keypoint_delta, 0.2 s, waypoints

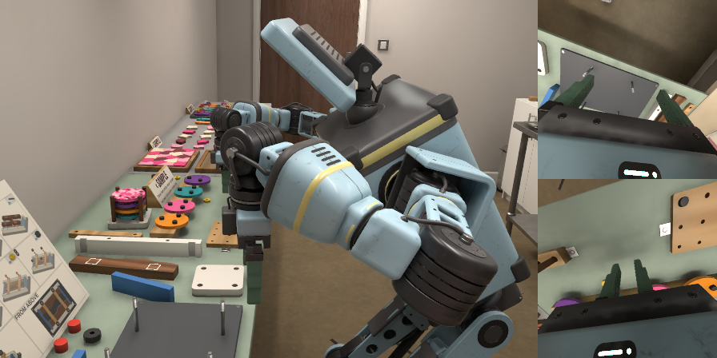R -120 522 1474, 0 100 0, -5 0 -100, 25. L -21 402 719, 0 100 0, 10 0 -100, 110. Base. Camera 604, 0 32 95, 100 -2 0

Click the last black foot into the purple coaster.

R546506418501501498502500498 L500500500500501501500500501 B501501500
